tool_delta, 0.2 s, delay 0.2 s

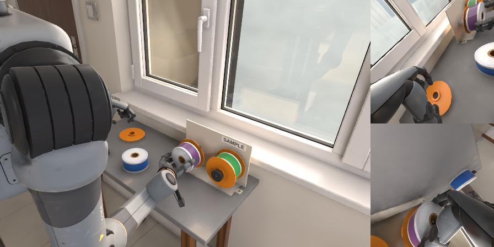R 2 610 791, 64 -1 77, -67 49 56, 96, tips 17 -11 122, 28 99 125, 6 103 125, -17 97 122. L -282 595 1055, 0 100 -1, -94 -1 -35, 30, tips 17 -14 109, 27 -78 110, 6 -44 75, -13 -40 66. Camera 684, 1 49 87, 100 -2 0

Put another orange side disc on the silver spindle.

R499499511500500500485t500533503i498477502m500485501r500497500 L500500500500500500501t500501500i500500500m500500500r500500500
